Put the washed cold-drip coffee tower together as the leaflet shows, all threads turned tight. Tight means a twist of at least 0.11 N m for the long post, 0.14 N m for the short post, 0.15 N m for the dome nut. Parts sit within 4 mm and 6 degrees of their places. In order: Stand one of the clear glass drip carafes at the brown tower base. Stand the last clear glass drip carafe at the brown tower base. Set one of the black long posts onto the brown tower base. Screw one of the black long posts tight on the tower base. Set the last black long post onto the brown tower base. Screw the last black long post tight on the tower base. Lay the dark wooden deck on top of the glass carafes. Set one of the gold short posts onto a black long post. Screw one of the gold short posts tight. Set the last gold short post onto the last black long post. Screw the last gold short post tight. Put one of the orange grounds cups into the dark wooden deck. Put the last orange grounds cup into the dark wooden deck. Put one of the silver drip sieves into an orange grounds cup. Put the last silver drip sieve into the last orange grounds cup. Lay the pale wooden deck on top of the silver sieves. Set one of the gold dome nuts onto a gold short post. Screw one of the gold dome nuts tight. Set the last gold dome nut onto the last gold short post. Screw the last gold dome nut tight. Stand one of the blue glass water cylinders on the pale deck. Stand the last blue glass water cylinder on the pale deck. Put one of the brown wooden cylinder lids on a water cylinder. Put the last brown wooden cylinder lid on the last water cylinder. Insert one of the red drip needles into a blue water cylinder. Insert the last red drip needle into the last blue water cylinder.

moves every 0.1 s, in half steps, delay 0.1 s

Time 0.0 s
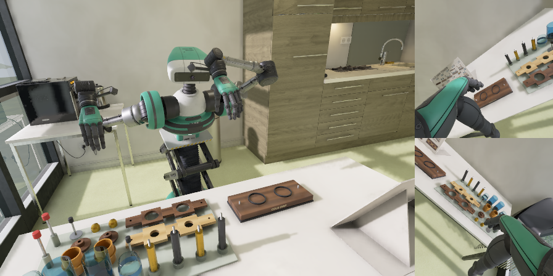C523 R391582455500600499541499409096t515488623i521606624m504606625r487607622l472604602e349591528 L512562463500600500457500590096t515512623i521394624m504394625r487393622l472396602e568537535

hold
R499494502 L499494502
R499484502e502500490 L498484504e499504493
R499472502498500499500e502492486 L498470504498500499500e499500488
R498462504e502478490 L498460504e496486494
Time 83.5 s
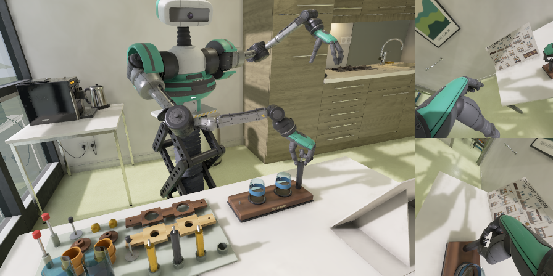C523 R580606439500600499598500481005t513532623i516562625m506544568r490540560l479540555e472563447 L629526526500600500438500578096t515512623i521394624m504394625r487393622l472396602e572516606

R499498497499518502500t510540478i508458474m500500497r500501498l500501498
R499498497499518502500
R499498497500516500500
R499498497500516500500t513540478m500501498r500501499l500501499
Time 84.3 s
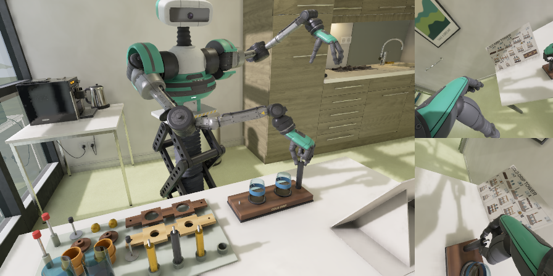C523 R580606439500600500591500459005t509533623i517561625m506545563r490542557l478542552e473565449 L629526526500600500438500578096t515512623i521394624m504394625r487393622l472396602e572516606

R498498499500498500500e500502504
Rt516541477e500506504
hold
hold
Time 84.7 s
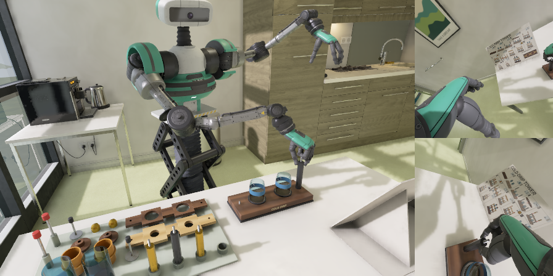C523 R580606439500600500591499459005t510532623i517561625m506545562r489543556l478541551e472565449 L629526526500600500438500578096t515512623i521394624m504394625r487393622l472396602e572516606

Rt517541477i509459476
Rt510525491i503475490
Rt501502499i500497499
Rt499499500i499501500
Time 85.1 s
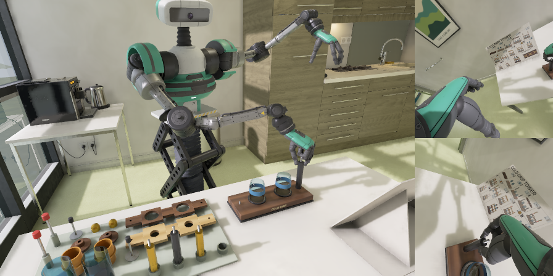C523 R580606439500600500591500459006t511532623i518561626m506545562r489543556l478541551e472565449 L629526526500600500438500578096t515512623i521394624m504394625r487393622l472396602e572516606

Rt498499500i497501500
Rt500499500i499501500
Rt500498499i499502499
Rt502491500i499508499m500499504r500498502l500500501
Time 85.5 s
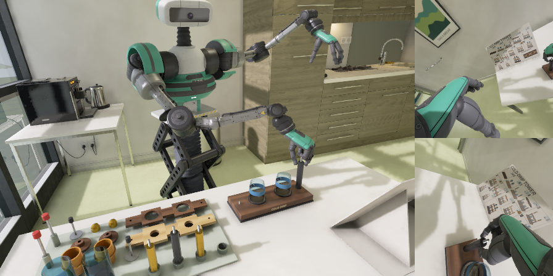C523 R580606439500600500591500459010t510530624i517565626m506545562r489543556l478541551e473565449 L629526526500600500438500578096t515512623i521394624m504394625r487393622l472396602e572516606

Rt504492500i499510499m500498507r500498506l501498505
Rt504494501i499506500m500498508r500500505l501499504
Ri499501500m500500506r500500503l501498504
Rt502500501m500501505r500500502l501498503
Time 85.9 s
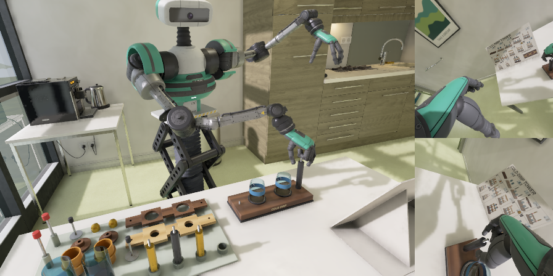C523 R580606439500600500591500459021t513522624i516573625m506543570r490541561l478540555e473565449 L629526526500600500438500578096t515512623i521394624m504394625r487393622l472396602e572516606

hold
R500490500i500499500r500500502l501500502
R500474500r500500502
R495458497r500500502
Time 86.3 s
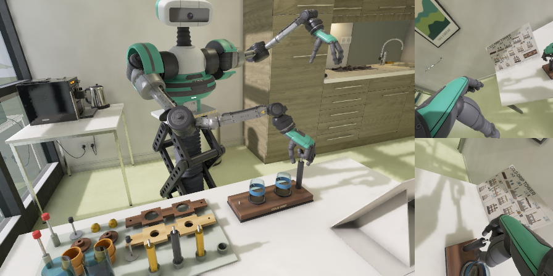C523 R580604439500600500591500459021t515522625i515572625m506544574r490541563l479538558e473565449 L629526526500600500438500578096t515512623i521394624m504394625r487393622l472396602e572516606

R486448491r500500502l500500501
R469452477500502500500l500500501
R444472459500506500500
R424492445499508502500
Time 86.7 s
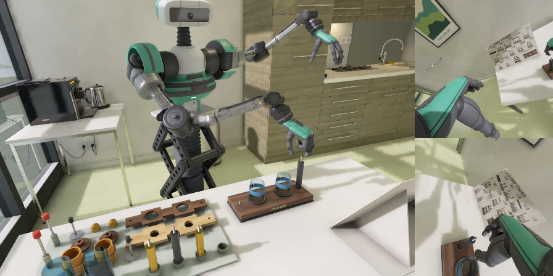C523 R575594436501600499591499458020t515522625i515572625m506544574r490541565l479539559e470563445 L629526526500600500438500578096t515512623i521394624m504394625r487393622l472396602e572516606

R415502441501510503500r500499501
R415502441502510501500
R416504439500510500500e421508470
R416504439500510500500
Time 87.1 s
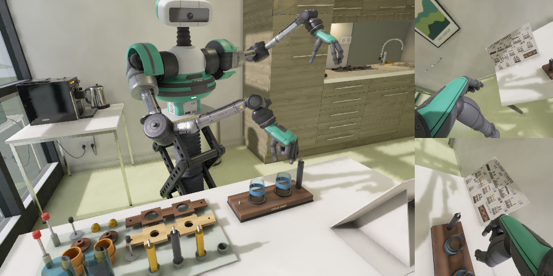C523 R557595423501600500587499451020t515522625i515572625m506544574r490540566l479539559e455568439 L629526526500600500438500578096t515512623i521394624m504394625r487393622l472396602e572516606

R414504438502508501500
R415506441501508503500
R416504439499510502500
R416504439499510502500
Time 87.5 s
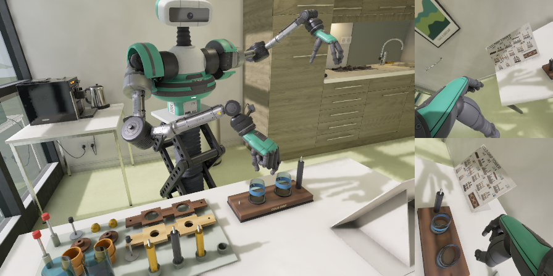C523 R538596410500600500584500445020t515522625i515572625m506544574r490540566l479539559e437568434 L629526526500600500438500578096t515512623i521394624m504394625r487393622l472396602e572516606

R414504438500510500500
R416504439500510500500
R416504439502510501500
R416506439501510503500
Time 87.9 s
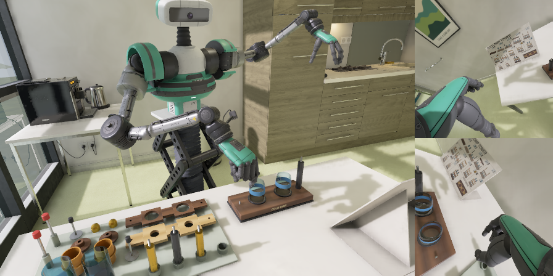C523 R519597397500600500579499439020t515522625i515572625m506544574r490540566l479539559e421566433 L629526526500600500438500578096t515512623i521394624m504394625r487393622l472396602e572516606

R416504439499510502500
R415504441500510500500e434468500
R413504440500510500500
R416504439500508500500
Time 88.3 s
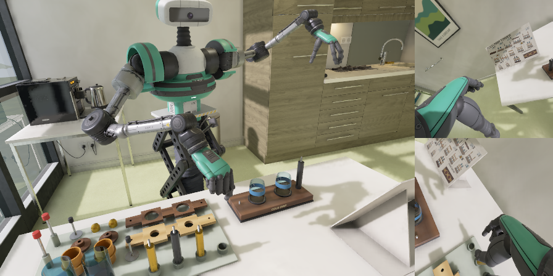C523 R500598383500600500574500433020t515522625i515572625m506544574r490540566l479539559e406561433 L629526526500600500438500578096t515512623i521394624m504394625r487393622l472396602e572516606

R419504441500508500500
R426504446500510500500
R434502452499508502500
R443502461499506502500
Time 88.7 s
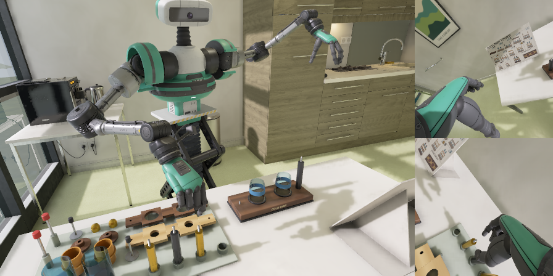C523 R483599371500600500570500428020t515522625i515572625m506544574r490540566l479539559e396555435 L629526526500600500438500578096t515512623i521394624m504394625r487393622l472396602e572516606

R453502468500506500500
R465502475500504500500
R475502482
R483500488500502500500
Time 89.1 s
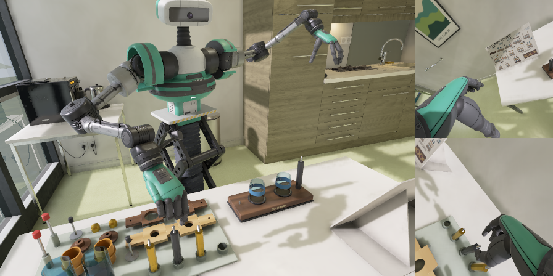C523 R474599365500600500567500426020t515522625i515572625m506544574r490540566l479539559e391551435 L629526526500600500438500578096t515512623i521394624m504394625r487393622l472396602e572516606

hold
hold
hold
hold
R500512500t500501500i500499500
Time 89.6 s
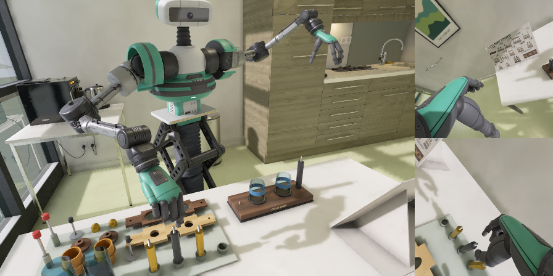C523 R472599364500600500567500425020t515522625i515572625m506544574r490540566l479539559e390550436 L629526526500600500438500578096t515512623i521394624m504394625r487393622l472396602e572516606

R500524500t500505499i500497500r500500499
R500534500500498500500t500501500i500499500r500501500
R500538500
R500536500t500498500
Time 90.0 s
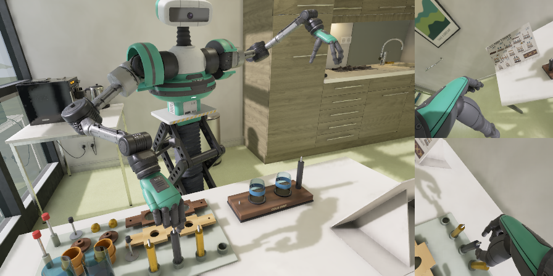C523 R472605364500600500567500426017t515524624i515570625m506544574r490540566l479539559e391552436 L629526526500600500438500578096t515512623i521394624m504394625r487393622l472396602e572516606

R499530502
R498524499
R500518500
hold
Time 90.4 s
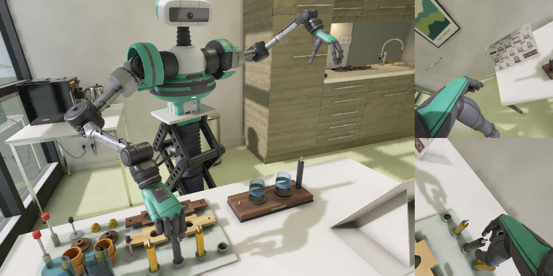C523 R472611364500600500567500426019t515523624i515571625m506544574r490541566l479539559e392555437 L629526526500600500438500578096t515512623i521394624m504394625r487393622l472396602e572516606

R500502500
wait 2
Rt501502500i500498500
Rt500508500i500493500
Rt500512500i500489500
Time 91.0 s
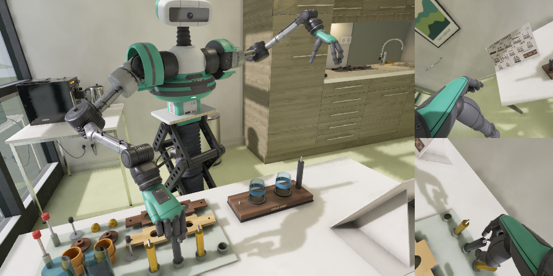C523 R472612364500600500567500426018t515524624i515570625m506544574r490541566l479539559e392555437 L629526526500600500438500578096t515512623i521394624m504394625r487393622l472396602e572516606

Rt500511500i501489500
Rt500503499i500497499
Rt501509496i501490496m500500498r500500497l500501498
Rt502517493i503484493m500500497l501500497
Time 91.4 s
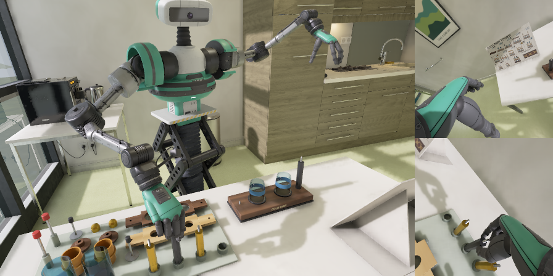C523 R472612364500600500567500426009t515530625i515564626m506544574r490541566l479539559e392555437 L629526526500600500438500578096t515512623i521394624m504394625r487393622l472396602e572516606

Rt502518494i503483494r500500497l501501497
Rt502519494i503483494m500500497r500500497l501501497
Rm500500497r500500497
Rm500500497r500500497l500500498
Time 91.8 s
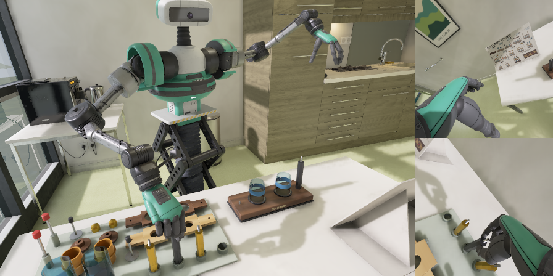C523 R472612364500600500567500426007t515531624i516562625m507544570r490541562l479540555e392555437 L629526526500600500438500578096t515512623i521394624m504394625r487393622l472396602e572516606

Rm500500497r500500497l500500498
hold
R500496500m500500497r500501497l500501498
R499480502
R500460500m500500497
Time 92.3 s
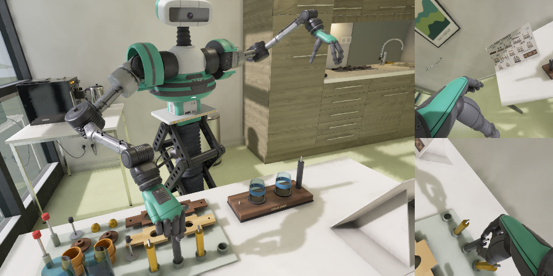C523 R472612364500600500567500426007t515531624i516562625m507544566r490541558l479540553e392555437 L629526526500600500438500578096t515512623i521394624m504394625r487393622l472396602e572516606

R500442500m500501498r500501499l500501499
R501428503
R506414507
R515408516m500500499r500501499
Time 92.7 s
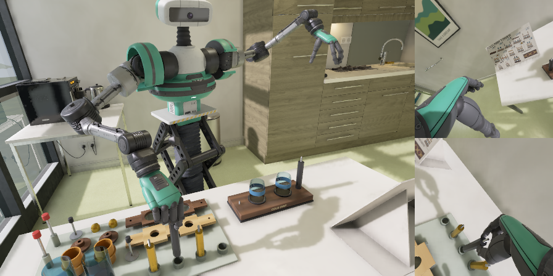C523 R472600364500600500567500426007t515531624i516562625m507545563r490542557l478542551e390551436 L629526526500600500438500578096t515512623i521394624m504394625r487393622l472396602e572516606

R533424537
R551448561
R562480575
R567504579502498501500
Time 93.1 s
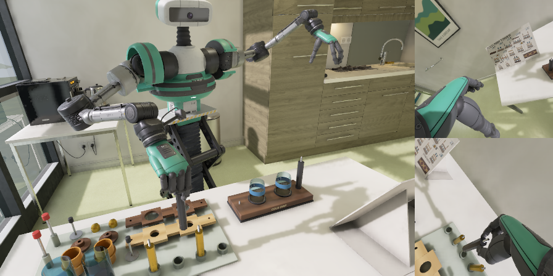C523 R479584372500600500567500426007t515531624i516563625m507545562r490543556l478542551e391548434 L629526526500600500438500578096t515512623i521394624m504394625r487393622l472396602e572516606

R569518580
R569520580
R569520580
R569518580500498500500
